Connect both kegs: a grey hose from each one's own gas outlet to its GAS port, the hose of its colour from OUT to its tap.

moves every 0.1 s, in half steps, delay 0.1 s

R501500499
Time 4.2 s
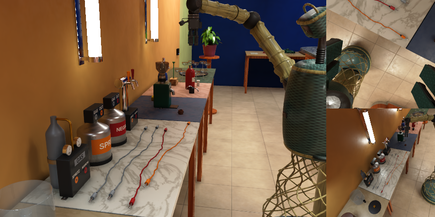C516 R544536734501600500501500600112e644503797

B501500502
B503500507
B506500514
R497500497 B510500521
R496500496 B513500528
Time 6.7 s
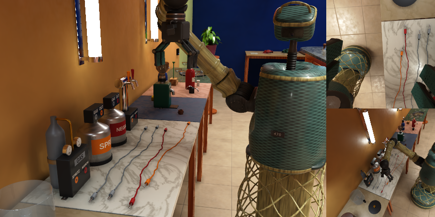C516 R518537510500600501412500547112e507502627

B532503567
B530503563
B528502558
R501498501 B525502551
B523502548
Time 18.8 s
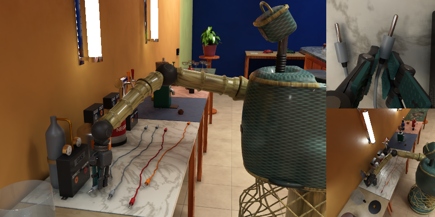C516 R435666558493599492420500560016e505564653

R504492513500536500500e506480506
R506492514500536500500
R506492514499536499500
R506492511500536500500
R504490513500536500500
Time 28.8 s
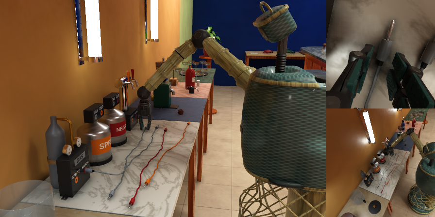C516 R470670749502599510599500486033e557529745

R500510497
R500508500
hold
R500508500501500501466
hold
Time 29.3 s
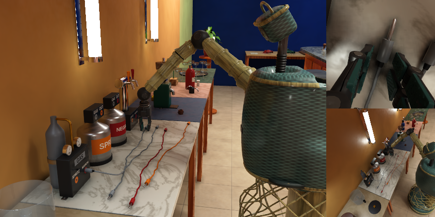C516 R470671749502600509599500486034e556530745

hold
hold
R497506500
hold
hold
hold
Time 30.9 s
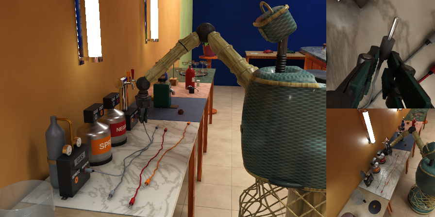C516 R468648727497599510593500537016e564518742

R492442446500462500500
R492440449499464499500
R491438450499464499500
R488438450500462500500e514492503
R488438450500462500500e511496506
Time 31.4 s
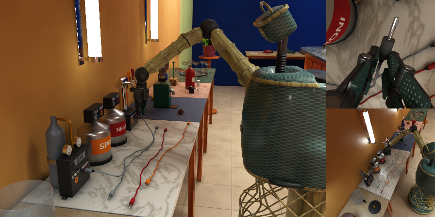C516 R466633714494599508576499565016e568514741

R486440452499462499500
R485442448499462499500
R482448442500462500500
R478454438500462500500e487500487
R477464436500464500500e479506487
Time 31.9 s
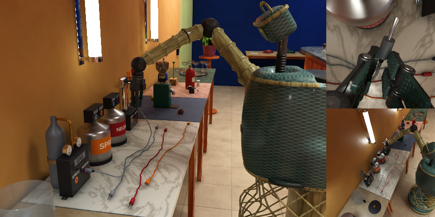C516 R461617699492600505547499588016e569512740

R474474439499466501500
R472482443499468501500
R474492459500478500500
R476498479500488500500
R485500493
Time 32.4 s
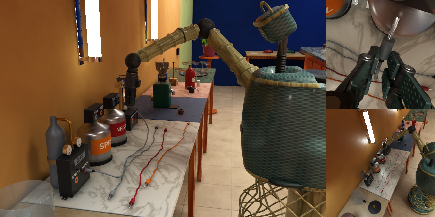C516 R454611686491600503522499598016e561513735

R496498499499498501500
hold
R501498499500500500500
hold
R499500499500500497500
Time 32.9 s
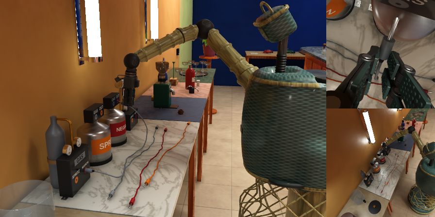C516 R452611685491600502520500598016e560514734

R499498499503502489500
R496496499507504479500
R493496496510504470500e450512457
R493496496512504466500
R492496500510504468500
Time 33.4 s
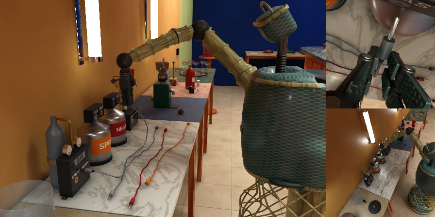C516 R451610685509599507522491597016e553515728

R493496499509504472500
R494498497507502479500
R496498496504502484500
hold
R500500500501500499500
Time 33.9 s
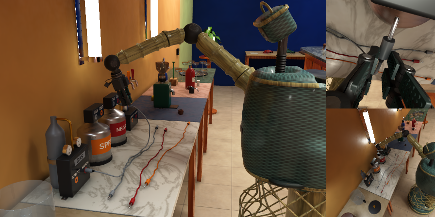C516 R449610684530595512521481596016e541519716

hold
hold
R493500499
R486500500
R483500500
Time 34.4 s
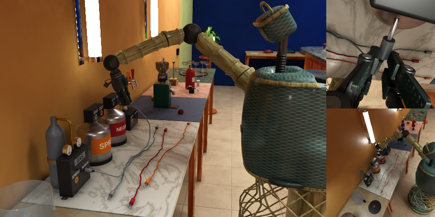C516 R448610684530595513521481596016e540520716

R484500501
R487498501
R490498501
R493500501
hold
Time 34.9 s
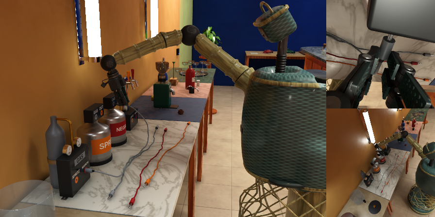C516 R445610685530595513521481596016e538521714

hold
hold
R492500500e494508503
R483498503501500501500e492510500
R477500503500500503500
R472500505500500506500
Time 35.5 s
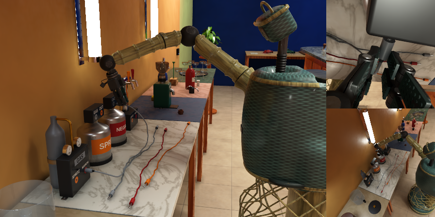C516 R444610685531594513521480596016e536523713

R470502507501498507500
R477502505
R479502504
hold
hold
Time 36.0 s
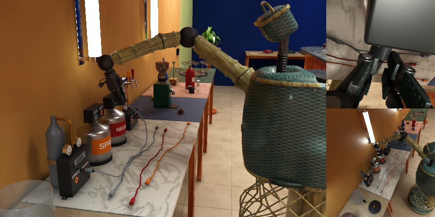C516 R442610686531594513521480596016e535524712

R490502501500500503500
R499500499500500500500
R500500500
R500500500500500500510
hold
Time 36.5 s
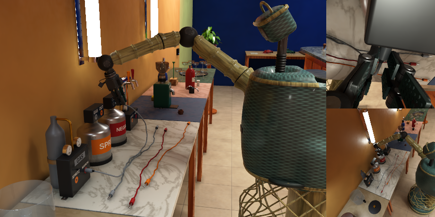C516 R442610686531594513521480596016e535523712

hold
hold
R501498499499500501500
R503502500497498511500
R504504501494496523500
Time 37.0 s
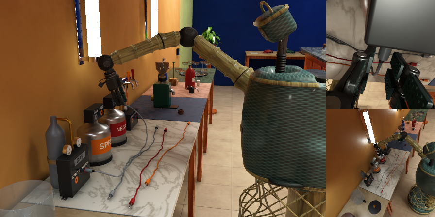C516 R441610686530595512521481596026e535524712

R506504503491496531500
R503504503490496535500e553484560
R501506501490496532500
R501506501490496530500
R501504501493496524500
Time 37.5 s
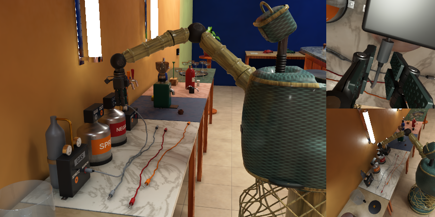C516 R442612687501600505521495598026e548519725

R503500500496498518500
hold
R499500499
hold
R500500500500500500473
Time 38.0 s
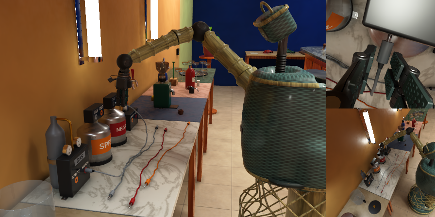C516 R442612687490599502520500598026e553517730

hold
hold
hold
hold
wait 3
R486500503500500503500
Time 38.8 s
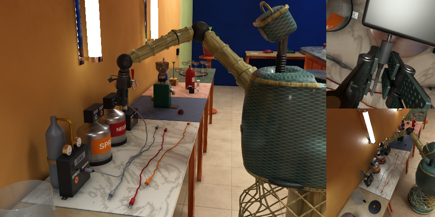C516 R442612687490599502520500598016e554517731

R472500505
R466500508
R465502507501502507500
R473502507
R473502507
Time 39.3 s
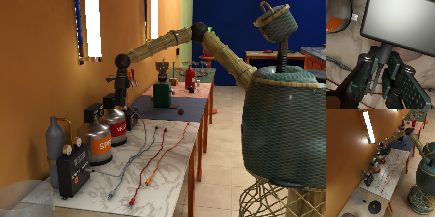C516 R440612687491600502520500598016e551518729

R473502507500500508500
Re500506506
hold
hold
R486502503501502504500
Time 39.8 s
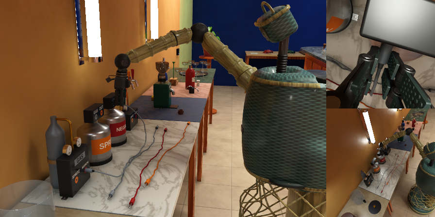C516 R440612687491600502519500598016e551519730

R497500500
R500500500500500503500
R499500499500500503514
hold
hold
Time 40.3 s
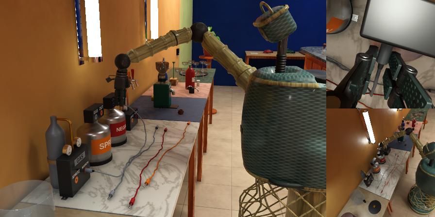C516 R440612687490599502520500598029e552518730

hold
R503498500
R510484499500504500500
R518468499500510500500
R524454510500518500500e528476506
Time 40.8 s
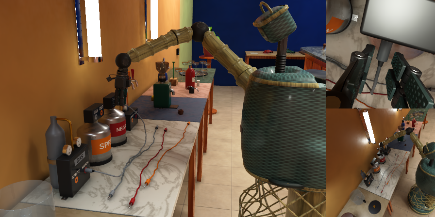C516 R442609687490599502523500597030e554516730

R529450527500526500500e535476513
R536466551500532500500e545476520
R546486570499536499503e552480527
R550504577499536499500e552488533
R552514576501536499504e549492533
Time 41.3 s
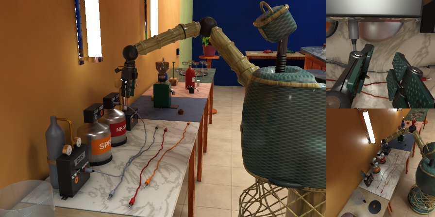C516 R453602702491599505551501586033e567510736

R550524571501536499500e546494530
R550532568501536499505e544494527
R552538567500536500500e539498526
R550540566500538500505e537500523
R549546564501538499500e529502522
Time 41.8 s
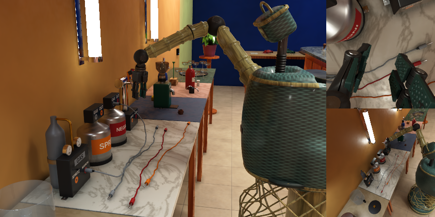C516 R467612722493599508578501562048e580510745

R545550560501536499500
R542556557500536500500
R542558557500536500500
R540564553501536499500e508510514
R536568548501536499503
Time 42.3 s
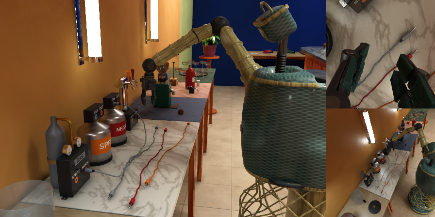C516 R478626736496599510594500535047e585510748

R532572544500536500500
R529574538500536500500e486514506
R525578534500536500500e476520504
R519580528500536500500e469520500
R514572520500530500500e466518497
